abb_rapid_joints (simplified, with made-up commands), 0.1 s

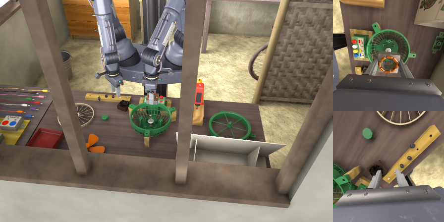R joints -34 37 -28 140 -18 11 73, 282 -160 92, 0 0 -100, -70 -71 0, 41. L joints -40 37 -22 102 -8 50 117, 434 65 204, 0 0 -100, 100 2 0, 56. Torso joints 578. Base. Camera 1463 226 1085, -73 -7 -68, -10 99 1
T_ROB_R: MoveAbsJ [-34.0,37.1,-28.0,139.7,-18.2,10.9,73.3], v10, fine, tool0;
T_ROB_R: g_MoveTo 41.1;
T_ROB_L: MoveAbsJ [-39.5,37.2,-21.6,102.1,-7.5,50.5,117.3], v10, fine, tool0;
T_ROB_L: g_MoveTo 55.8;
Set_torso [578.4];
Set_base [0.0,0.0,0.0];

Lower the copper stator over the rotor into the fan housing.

T_ROB_R: MoveAbsJ [-33.9,37.1,-27.9,139.7,-18.2,10.9,73.2], v10, fine, tool0;
T_ROB_L: MoveAbsJ [-39.3,41.8,-21.0,103.1,-6.9,44.9,118.0], v200, fine, tool0;
T_ROB_L: g_MoveTo 43.2;
Set_base [0.0,-0.2,0.0];
